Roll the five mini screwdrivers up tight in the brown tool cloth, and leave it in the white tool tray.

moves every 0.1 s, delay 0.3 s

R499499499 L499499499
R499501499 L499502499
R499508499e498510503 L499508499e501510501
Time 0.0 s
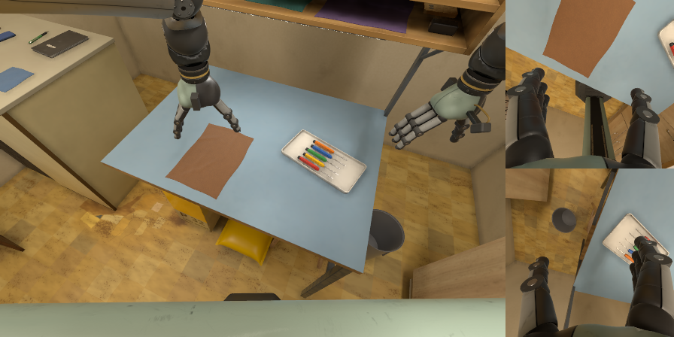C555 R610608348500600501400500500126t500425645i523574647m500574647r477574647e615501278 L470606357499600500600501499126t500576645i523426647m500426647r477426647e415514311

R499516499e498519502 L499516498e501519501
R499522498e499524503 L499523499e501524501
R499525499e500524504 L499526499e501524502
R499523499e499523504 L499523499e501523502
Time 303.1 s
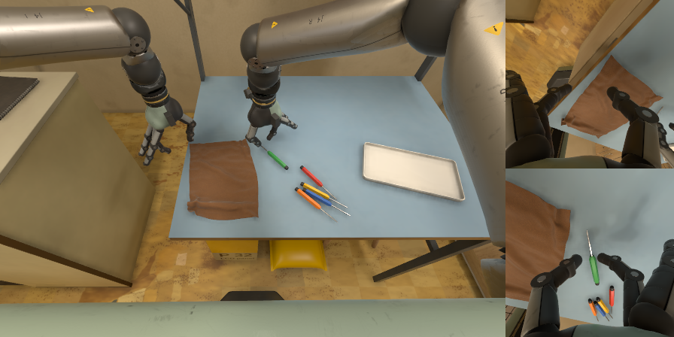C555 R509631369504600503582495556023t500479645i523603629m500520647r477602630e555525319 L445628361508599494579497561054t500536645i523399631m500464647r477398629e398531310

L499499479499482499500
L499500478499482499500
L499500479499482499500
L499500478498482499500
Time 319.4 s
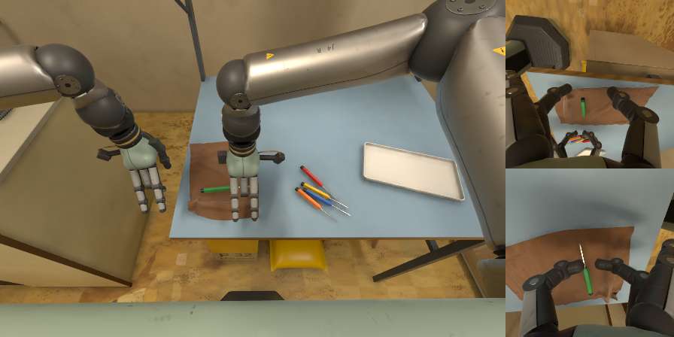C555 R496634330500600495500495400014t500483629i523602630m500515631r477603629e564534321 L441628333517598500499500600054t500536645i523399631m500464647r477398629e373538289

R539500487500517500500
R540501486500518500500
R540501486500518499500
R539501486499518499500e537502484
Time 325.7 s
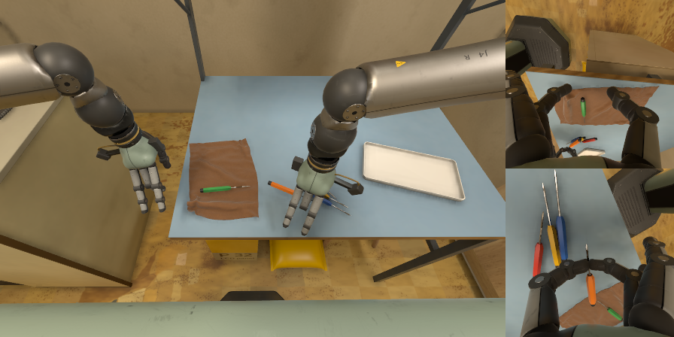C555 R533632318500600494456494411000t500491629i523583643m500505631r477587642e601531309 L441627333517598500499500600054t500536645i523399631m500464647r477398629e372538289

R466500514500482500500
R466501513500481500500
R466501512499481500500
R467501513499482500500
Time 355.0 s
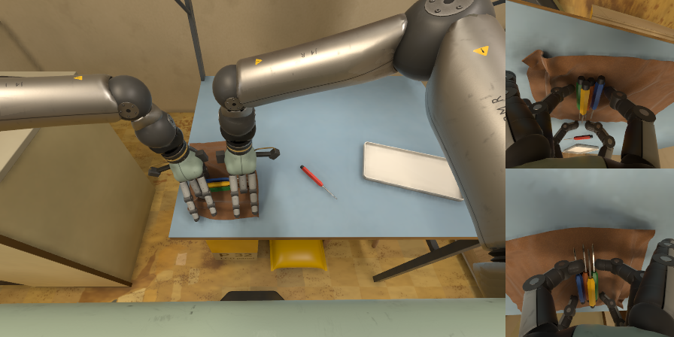C555 R492639335500600495512495401013t500484629i523600632m500514630r477603629e557535322 L467640334526597503488500599045t500532645i523398629m500470647r477402633e384547303

R502489499 Lr500496496
R504487499 Lr500494494
R513487500
R524488502
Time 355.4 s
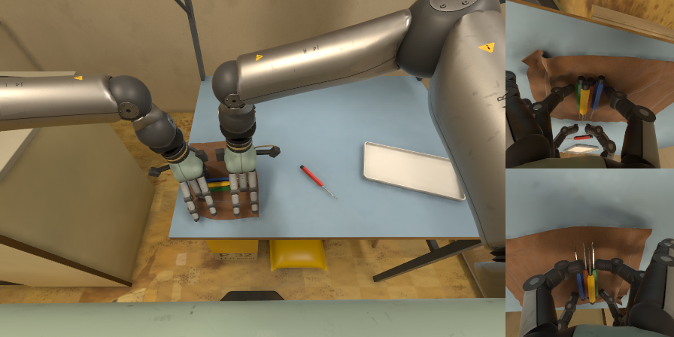C555 R492636335500600495512495401013t500484629i523600632m500514630r477603629e557534321 L467640334526597503488500599045t500532645i523398629m500470647r477402633e384547303

R532491503 Lr500496496
R537493503500501500500
R535496500500507500500
R531499497500514500500
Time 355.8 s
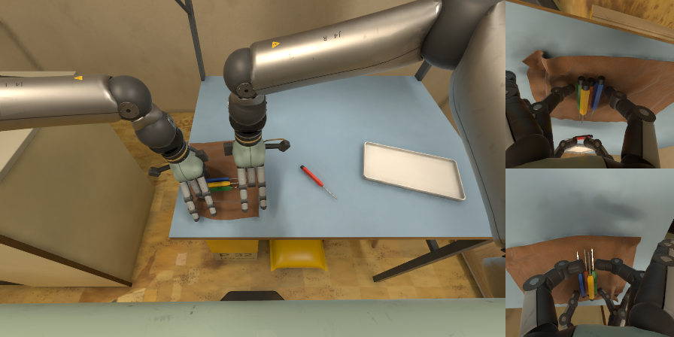C555 R498632336500600495512495401013t500484629i523600632m500514630r477603629e563531321 L467640334526597503488500599045t500532645i523398629m500470647r477401632e385547303

R529501494500517500500e528501494
R529501494500519500500 Lr500496496
R528500495500518500500
R529501494500518500500
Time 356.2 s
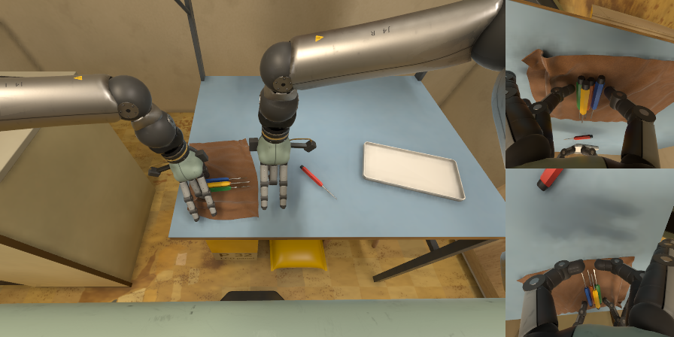C555 R514630336499600495497495400013t500484629i523600632m500514630r477603629e577530318 L466640334526597503488500599045t500532645i523398629m500470647r477402633e384547303

R529501494500518500500
R529501494499518500500 Lr500496496
R528501495500518500500
R528501494500518499500
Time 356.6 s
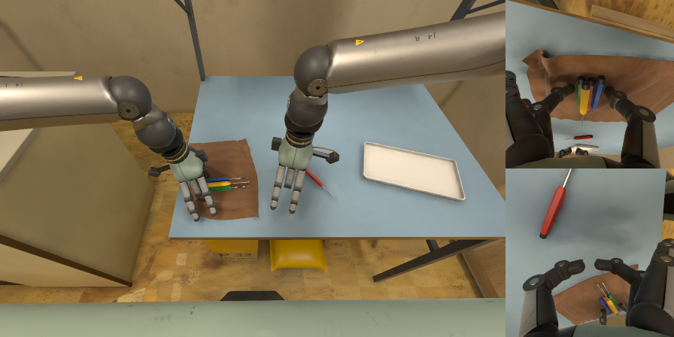C555 R526631334498600496470495405013t500484629i523600632m500514630r477603629e590531314 L466640334526597503488500599045t500532645i523398629m500470647r477402633e384547303

R528501494500518499500
R528502495500518500500 Lr500494494
R527505495500517500500e523504485
R525510495500515500500e518504487 Lr500496496
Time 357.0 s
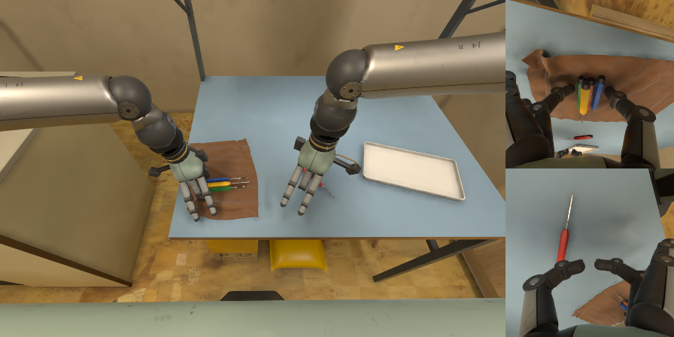C555 R538632331497600496445495416013t500484629i523600632m500514630r477603629e602533309 L466640334526597503488500599045t500532645i523398629m500470647r477402633e384547303

R523514496500514500500e515509489 Lr500496496
R520517497500512500500
R512511499500507500500 Lr500496496
R504503499
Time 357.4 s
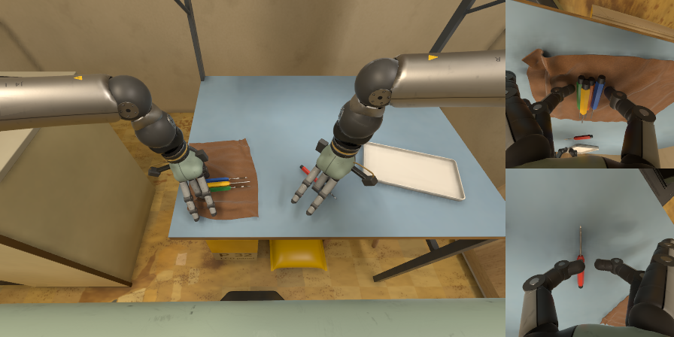C555 R548634330496600497428495431013t500484629i523600632m500514630r477603629e612535302 L466640334526597503488500599045t500532645i523398629m500470647r477401632e384547303

hold
L500500499
R500499499 Lr500496496
hold
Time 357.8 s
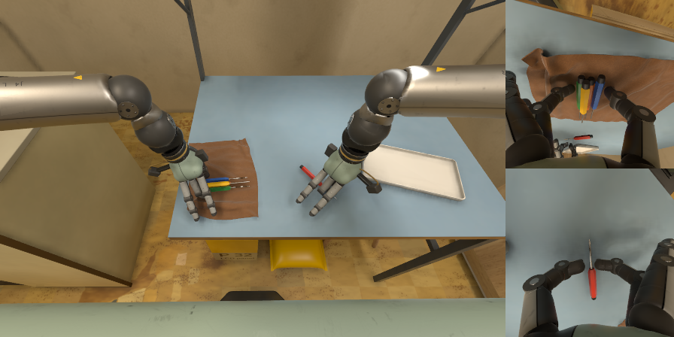C555 R554639329495600497421494440013t500484629i523600632m500514630r477603629e617538299 L466639334526597503488500599045t500532645i523398629m500470647r477402633e384546303

hold
R499500499
Lr500496496
hold
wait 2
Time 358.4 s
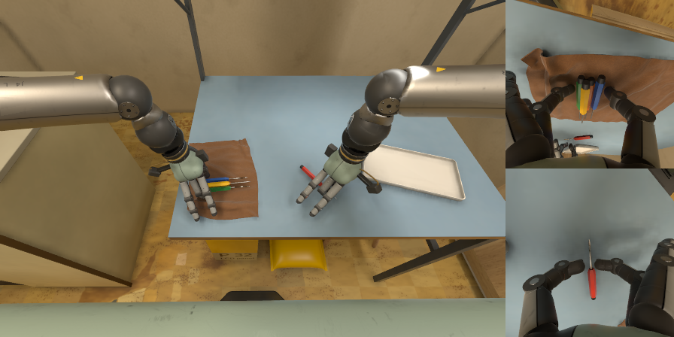C555 R554639329495600497421495439013t500484629i523600632m500514630r477603629e617538299 L467640334526597503488500599045t500532645i523398629m500470647r477402633e384547303

R499502500500501499500 Lr500496496
R498504500
R498505499
R499504499
R500503499
R500503499 L500499499r500496496
